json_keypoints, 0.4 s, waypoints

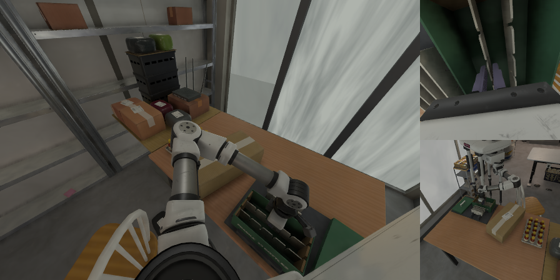R 350 -329 65, 0 0 -100, -45 89 0, 14. Base. Head -21 41. Camera 249 -29 669, 70 -26 -66, -35 -94 0
{"arm": {"points": [350.0, -328.6, 184.8, 357.6, -343.5, 64.8, 342.4, -313.5, 64.8]}, "base": [0.0, 0.0, 0.000], "head": [-0.359, 0.722]}

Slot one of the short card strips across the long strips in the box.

{"arm": {"points": [350.8, -330.0, 230.8, 358.4, -345.0, 110.8, 343.2, -315.0, 110.8]}, "base": [-0.2, 0.1, 0.000], "head": [-0.356, 0.722]}
